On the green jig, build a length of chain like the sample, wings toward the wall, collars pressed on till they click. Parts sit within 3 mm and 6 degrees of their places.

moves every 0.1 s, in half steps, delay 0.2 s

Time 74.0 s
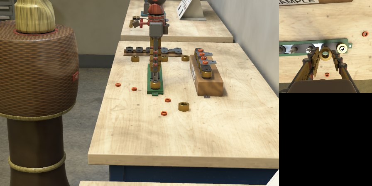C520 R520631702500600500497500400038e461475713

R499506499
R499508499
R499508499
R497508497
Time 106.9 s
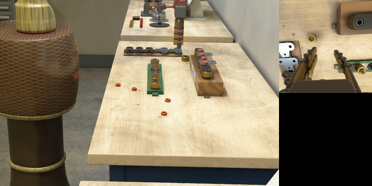C520 R553629790499600499496499400054e477493759

R514544520503498497500
R503524503
hold
hold
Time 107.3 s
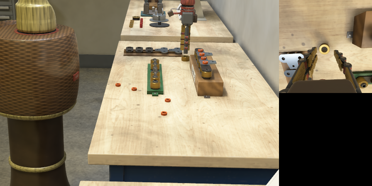C520 R561640800499600499497499400054e484506766

hold
R500516500
R501532501
R499538501
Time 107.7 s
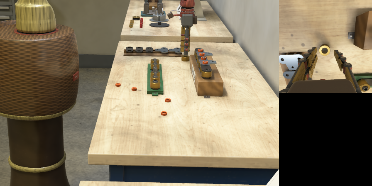C520 R561640800500600500497500400054e484507766

R500526500
R499512499
hold
hold
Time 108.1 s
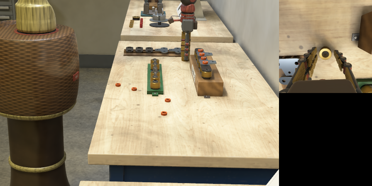C520 R562647801500600500497500400054e486512767

R496496499500500500476
hold
hold
hold
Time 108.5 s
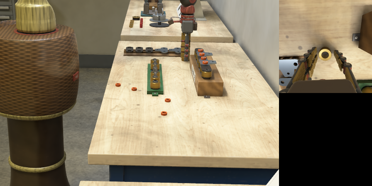C520 R562648801500600500497500400054e486512767

hold
hold
hold
hold
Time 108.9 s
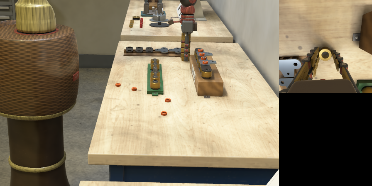C520 R562648801500600500497500400039e486512767

R497490497
R497466497500500500490
R494436491
R485412476
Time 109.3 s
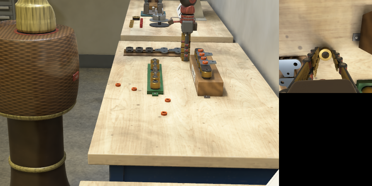C520 R561648801500600500497500400038e486512767

R469406452
R457418430
R448436413
R441460403
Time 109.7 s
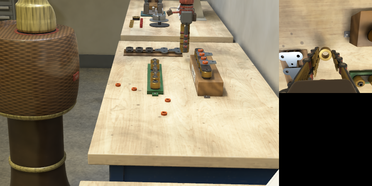C520 R559634796500600500497500400038e481500763

R441472401
R438484398
R438490398
R437494396
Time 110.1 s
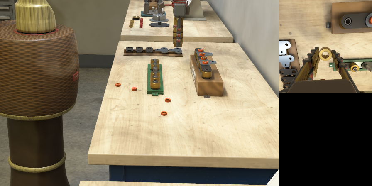C520 R548625778500600500497501400038e473485752

R437494396
R437496396
R437498396
R440502399
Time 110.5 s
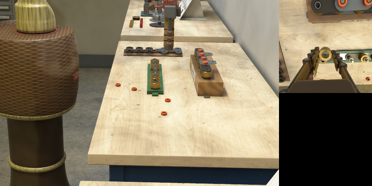C520 R536624758500600501497501400038e465477742

R443510405497502500500
R458524429
R475534457
R489526483
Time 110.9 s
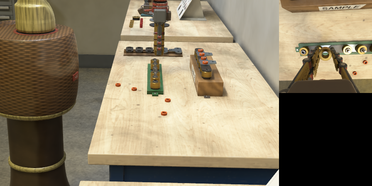C520 R524625738500600501497501400038e459472732

hold
hold
hold
hold
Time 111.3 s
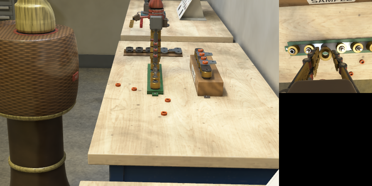C520 R521631733500600500497500400038e461474730

hold
hold
R499498499
hold
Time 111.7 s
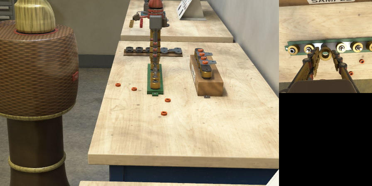C520 R521630733500600500497500400038e461474730

R499496499
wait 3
R497498500
R497502500
R499506499
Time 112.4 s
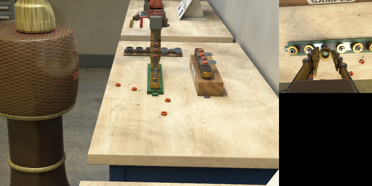C520 R521630733500600500497500400038e461474730

R499508499
R499508499
R497508500
R496506499
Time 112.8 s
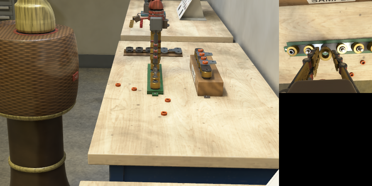C520 R521632733500600500497500400038e462476730

R496508499
R497508497
R499508499
R499508499
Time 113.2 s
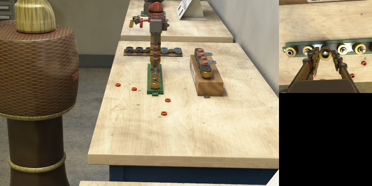C520 R521634733500600500497500400038e463477730

R499508499
R499508499
R499506499
R496508499
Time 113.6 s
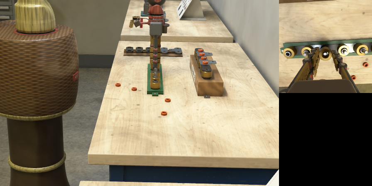C520 R521637733500600500497500400038e465479730

R496508499
R496508499
R499508499
R499508499
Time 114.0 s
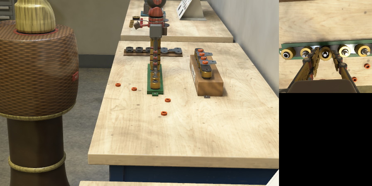C520 R521640733500600500497500400038e466480730

R499508499
R497508500
R496506499
hold
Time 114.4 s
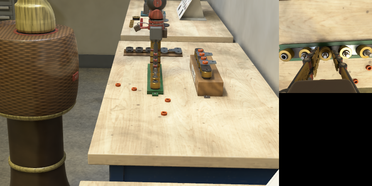C520 R521642733500600500497500400038e468482730

hold
hold
R499496499
R499496499500500500510
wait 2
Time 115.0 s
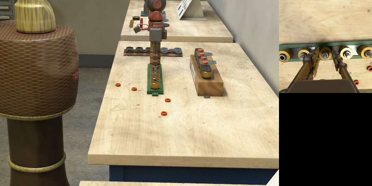C520 R521643733500600500497500400038e469483730

hold
hold
hold
hold
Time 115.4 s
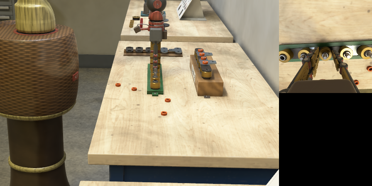C520 R521643733500600500497500400043e469483730

hold
R497482500
R497454500
R499428513501500499540
R496418535501500499540
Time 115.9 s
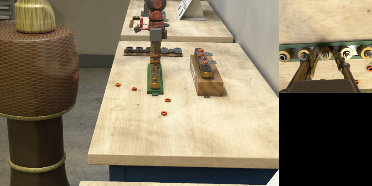C520 R521643733500600500497500400048e468482730

R494432568500500500540
R494458596500500503540
R495484615500500503540
R498494620501500501540
